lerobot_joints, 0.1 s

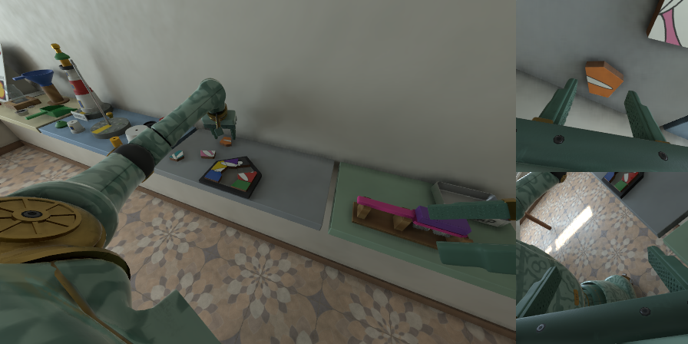R joints 72 32 -31 116 -106 106 -32, 434 -54 229, -19 80 -57, 92 -6 -39, 110. L joints 60 53 -22 75 80 -110 -112, 612 551 38, 31 21 -93, -57 82 0, 61. Torso joints 198. Camera 196 52 436, 57 46 -68, 62 -78 0
{"right_j1.pos": 72.0, "right_j2.pos": 31.8, "right_j3.pos": -31.4, "right_j4.pos": 115.9, "right_j5.pos": -105.6, "right_j6.pos": 106.3, "right_j7.pos": -32.1, "right_grip.pos": 100, "left_j1.pos": 59.9, "left_j2.pos": 53.2, "left_j3.pos": -21.8, "left_j4.pos": 74.8, "left_j5.pos": 79.6, "left_j6.pos": -109.8, "left_j7.pos": -111.7, "left_grip.pos": 55, "t1.pos": 198.2}

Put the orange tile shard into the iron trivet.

{"right_j1.pos": 72.0, "right_j2.pos": 31.8, "right_j3.pos": -31.4, "right_j4.pos": 116.0, "right_j5.pos": -105.6, "right_j6.pos": 106.3, "right_j7.pos": -32.1, "right_grip.pos": 100, "left_j1.pos": 59.5, "left_j2.pos": 52.3, "left_j3.pos": -22.1, "left_j4.pos": 72.7, "left_j5.pos": 77.5, "left_j6.pos": -106.9, "left_j7.pos": -113.9, "left_grip.pos": 55, "t1.pos": 198.2}
